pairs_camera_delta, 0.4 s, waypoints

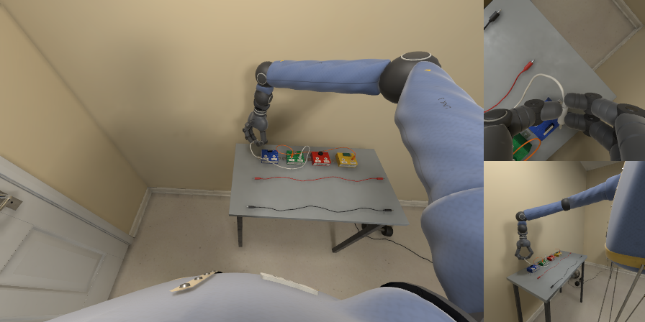R 63 -100 1000, -11 66 74, -65 -61 46, 2, tips 0 -14 159, 15 9 160, -15 11 161. Base. Camera 901, 0 -60 -80

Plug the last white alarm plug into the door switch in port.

position x=+17 y=-15 z=-2 rotation rx=-6.0 ry=+8.7 rz=+36.4 grip=-2 thumb thumb_x=+0 thumb_y=+15 thumb_z=-10 index index_x=+0 index_y=-10 index_z=-6 middle middle_x=+0 middle_y=-14 middle_z=-8 | base forward=+0 left=+0 turn_left=+0.0
